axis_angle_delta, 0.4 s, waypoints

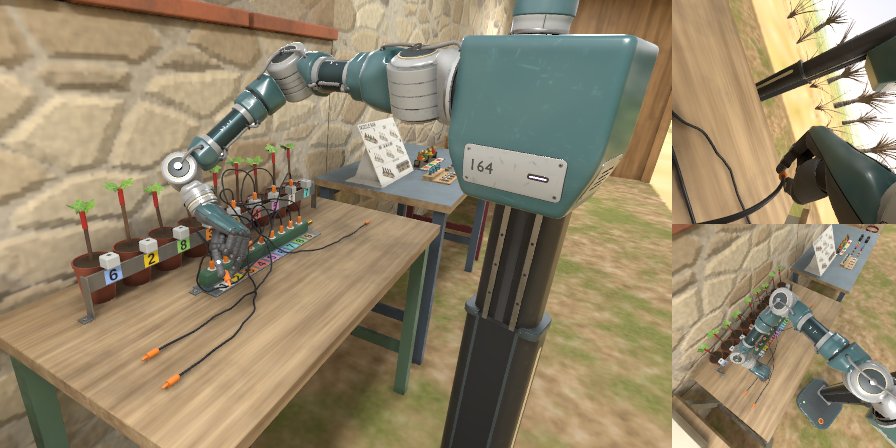R 266 -436 152, 32 29 -90, -64 77 2, 0, tips -1 39 121, 17 51 124, 7 45 63, -10 43 56, -22 42 51. Base. Camera 654 213 558, -68 -63 -37, -70 72 6

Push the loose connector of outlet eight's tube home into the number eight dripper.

position: 1.4 6.3 -4.3; rotation: 0.41 -0.65 -0.64 29.2; thumb: 1.7 1.6 -0.4; index: 0.3 -1.4 -0.6; ring: -0.1 -0.1 0.0; little: 0.0 0.0 0.0
